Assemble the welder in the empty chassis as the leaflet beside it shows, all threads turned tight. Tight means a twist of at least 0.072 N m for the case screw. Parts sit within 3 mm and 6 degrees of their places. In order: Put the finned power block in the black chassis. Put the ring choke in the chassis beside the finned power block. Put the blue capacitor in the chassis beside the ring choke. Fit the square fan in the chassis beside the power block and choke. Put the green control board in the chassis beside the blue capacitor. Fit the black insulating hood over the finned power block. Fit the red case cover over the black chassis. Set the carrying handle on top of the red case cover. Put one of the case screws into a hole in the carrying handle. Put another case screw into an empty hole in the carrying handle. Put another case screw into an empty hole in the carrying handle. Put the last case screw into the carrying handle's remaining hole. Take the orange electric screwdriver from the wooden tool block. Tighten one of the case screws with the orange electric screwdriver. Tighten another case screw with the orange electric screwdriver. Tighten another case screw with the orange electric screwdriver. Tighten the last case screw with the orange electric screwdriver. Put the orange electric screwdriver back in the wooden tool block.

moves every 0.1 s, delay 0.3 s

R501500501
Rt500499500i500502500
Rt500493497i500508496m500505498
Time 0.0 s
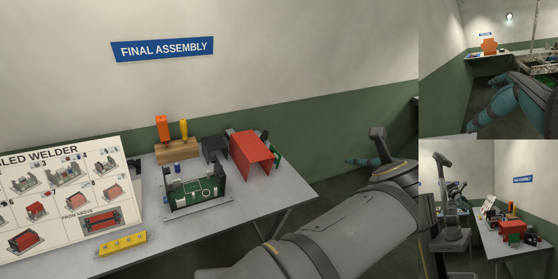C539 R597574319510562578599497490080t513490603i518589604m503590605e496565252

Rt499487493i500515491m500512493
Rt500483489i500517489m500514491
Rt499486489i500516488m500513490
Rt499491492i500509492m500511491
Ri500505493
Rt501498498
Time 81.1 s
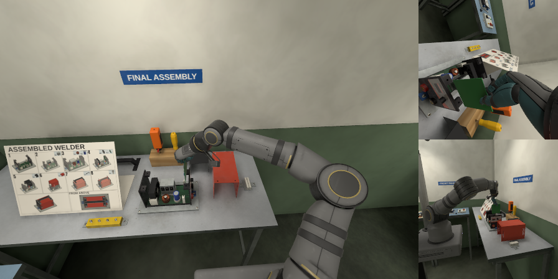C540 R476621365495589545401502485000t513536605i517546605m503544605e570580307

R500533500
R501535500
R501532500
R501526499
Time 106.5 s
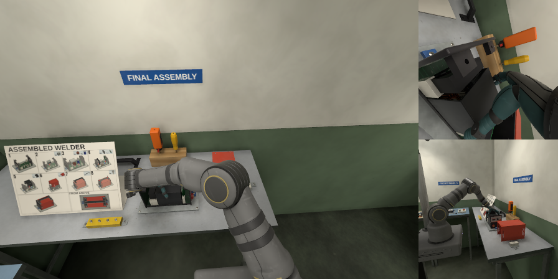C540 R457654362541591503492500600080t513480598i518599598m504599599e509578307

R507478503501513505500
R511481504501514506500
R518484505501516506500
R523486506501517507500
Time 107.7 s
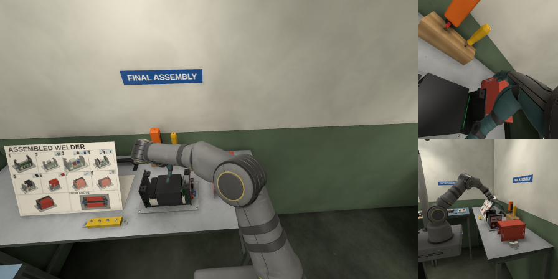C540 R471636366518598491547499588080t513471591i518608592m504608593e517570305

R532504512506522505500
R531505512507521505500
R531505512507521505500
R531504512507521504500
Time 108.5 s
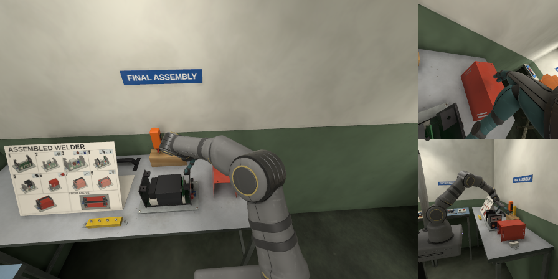C540 R491638373502600501584498555080t513471591i518608592m504608593e524568305

R532502509508521502500
R532502509508520501500
R531503508506517500500
R531503508505513500500
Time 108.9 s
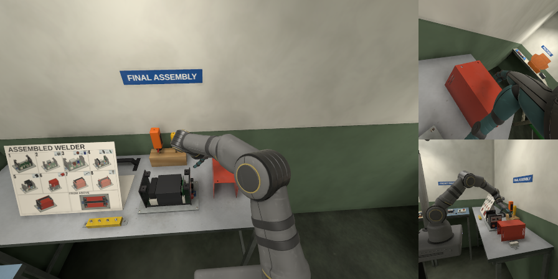C540 R502639377500600510595497530080t513471591i518608592m504608593e527568306

R524506507503508500500
R516507505502504500500
R507506502
R503503501500501500500
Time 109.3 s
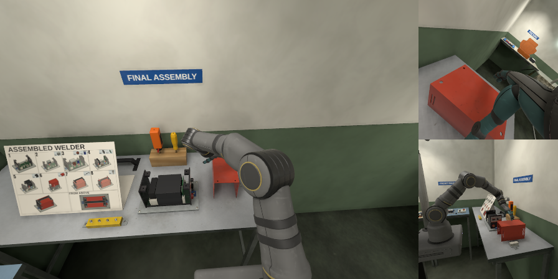C540 R514640381502598519600497505080t513471591i518608592m504608593e529569307

hold
R501500500
hold
hold
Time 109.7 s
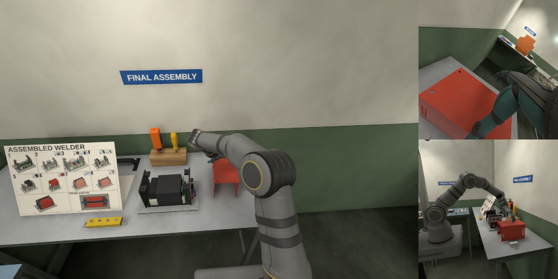C540 R518642382503598521600497501080t513471591i518608592m504608593e530569308

hold
R500508501
R500516502501499499500
R500522503
R500521503
R500514502
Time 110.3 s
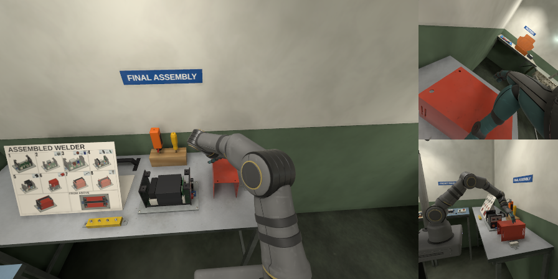C540 R518644382503598520600497501080t513471591i518608592m504608593e530569308

hold
R501502500
hold
Rt500505504i500494505m500495504
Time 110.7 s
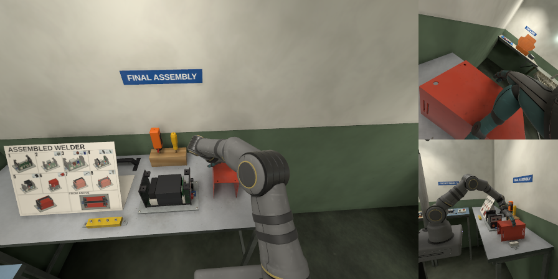C540 R518650383504598521600496502080t513471591i518608592m504608593e529572310

hold
Ri500493505m500495504
Ri500492505m500495504
Rt500498498i500492504m500495503
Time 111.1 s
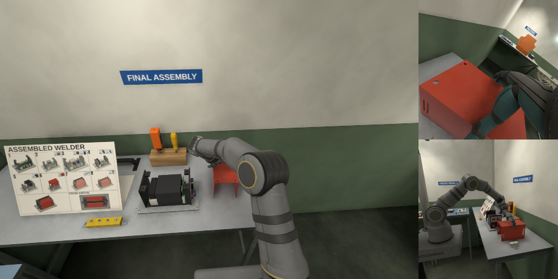C540 R518651383504598521600496502080t512473593i518605594m504606595e529572311

Rt500496497i500497502m500494504
Ri500499500m500494503
Rm500495503
Rt500503502i500495502m500498500
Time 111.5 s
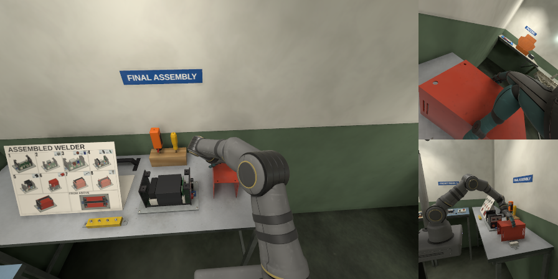C540 R518651383504598521600496502080t513475595i518599599m504600599e529572311

Rt500512507i499488505m500494501
Rt501522510i499481506m500490501
Rt501523510i499479506m500489502
Rt500522509i499477506m500487503
Rt500521508
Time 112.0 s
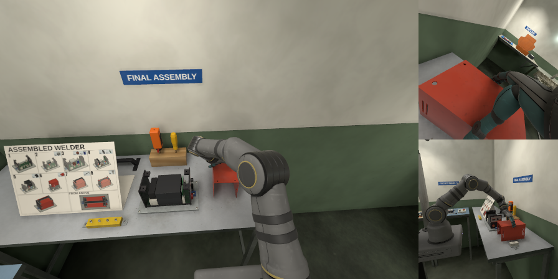C540 R518651383504598521600496502080t513475594i518597600m504596601e529572310

Rt500521507
Rm500487502
hold
hold
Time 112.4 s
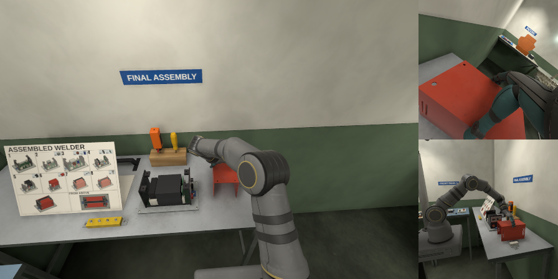C540 R518650383504598521600496502080t513479598i518595601m504595602e529572310

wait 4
R499498500
R499493500t500520506i500478505
R499489500
R501485500
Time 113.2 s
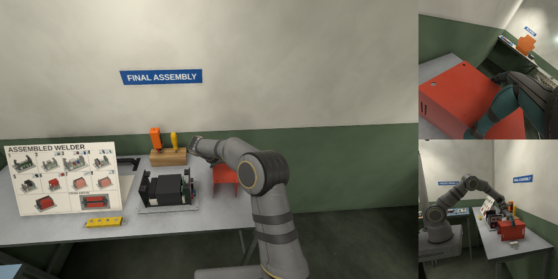C540 R518650383504598521600495502080t513479598i518594601m504594603e528572311

R501487500
R501490500
hold
hold
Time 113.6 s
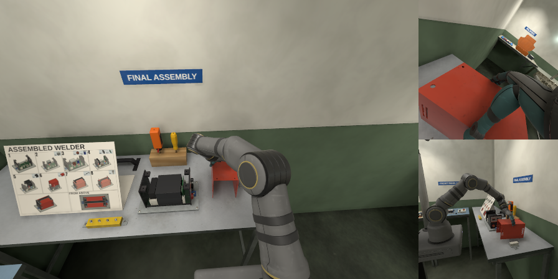C540 R518647383504598521600496502080t513479598i518594601m504594603e529571309

Rt499519506i499478505
hold
hold
hold
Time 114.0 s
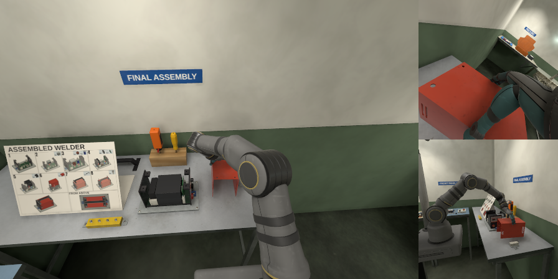C540 R518646383504598521600496502080t513479598i518594601m504594603e529571309

R501490500t499518506m500487502
R500480500500498501500
R498469499500494501500e507488490
R495463499499489500500
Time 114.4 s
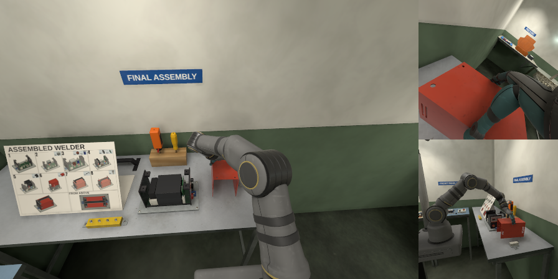C540 R518646383504598521600496502080t513479598i518594601m504594603e529571309

R492461498499484499500
R490461497500480499500t499517506i499478505
R487463496500478500500
R485465495500478500500
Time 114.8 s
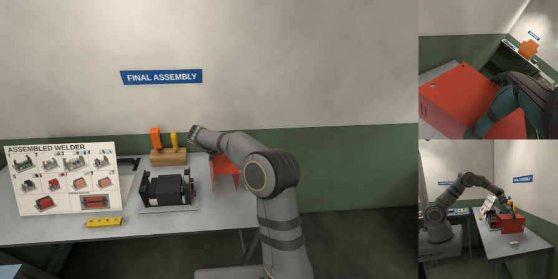C540 R517636383501598521599496510080t513479598i518594601m503593603e531567306

R482468493500478500500
R479470492500478500500
R477472490499478500500
R476475490499479500500
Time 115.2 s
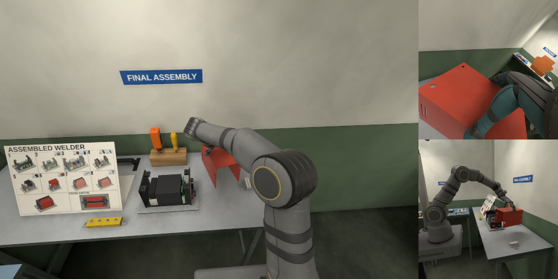C540 R511623382496598521593496536080t512478598i518593602m503593603e532561298

R476479489500480500500t498517506m501488502
R476482489500481500500
R475484488500480500500
R472486488500480500500
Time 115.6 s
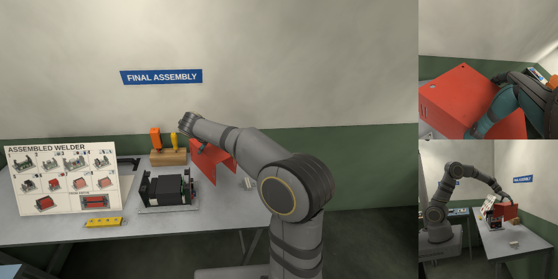C540 R503614378492598518580496559080t512478598i518593602m503593603e533556290

R470487487500479500500
R468490487500478500500
R468492487500478500500t499516505
R467494487500478500500
